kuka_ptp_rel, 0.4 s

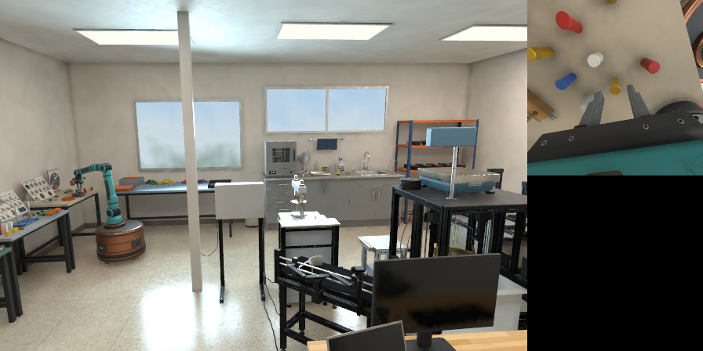R joints 42 1 103 0 76 -97, 509 -407 68, 0 0 -100, -82 58 0, 42. Base. Camera -508 4426 897, -33 -93 -16, -94 33 -1

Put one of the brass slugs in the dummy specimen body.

PTP_REL {A1 -0.04, A2 0.16, A3 1.00, A4 0.00, A5 -1.17, A6 0.05}
